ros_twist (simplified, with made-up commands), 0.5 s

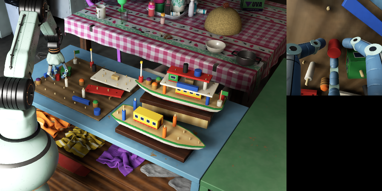R 485 295 35, 0 1 -100, 100 -2 0, 36, tips 0 -26 146, 23 13 147, -23 13 146. Base. Camera -726 -1010 1124, 70 43 -57, 54 -84 3

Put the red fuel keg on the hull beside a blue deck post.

twist: {linear: {x: 0.000, y: 0.000, z: 0.000}, angular: {x: 0.00, y: 0.00, z: 0.00}}
gripper: {position: 0.019}
thumb: {thumb_x: 0.000, thumb_y: 0.020, thumb_z: 0.000}
index: {index_x: -0.019, index_y: -0.010, index_z: 0.000}
middle: {middle_x: 0.015, middle_y: -0.007, middle_z: 0.000}
cmd_vel: {linear: {x: 0.000, y: 0.000}, angular: {z: 0.000}}
